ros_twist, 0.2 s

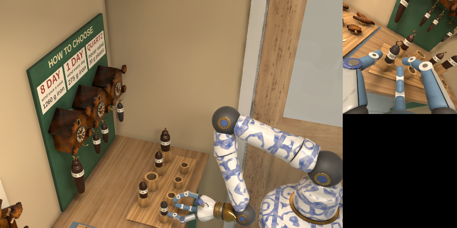R 520 62 79, 97 -8 -21, -8 -100 1, 36, tips 0 -51 147, 12 7 147, -11 7 146. Base. Camera 257 977 1161, 24 -78 -58, -95 -30 0

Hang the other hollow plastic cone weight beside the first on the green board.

twist: {linear: {x: -0.002, y: 0.002, z: -0.007}, angular: {x: 0.00, y: 0.00, z: 0.00}}
gripper: {position: 0.037}
thumb: {thumb_x: 0.000, thumb_y: 0.000, thumb_z: 0.000}
index: {index_x: 0.000, index_y: 0.000, index_z: 0.000}
middle: {middle_x: 0.000, middle_y: 0.000, middle_z: 0.000}
cmd_vel: {linear: {x: 0.000, y: 0.000}, angular: {z: 0.00}}
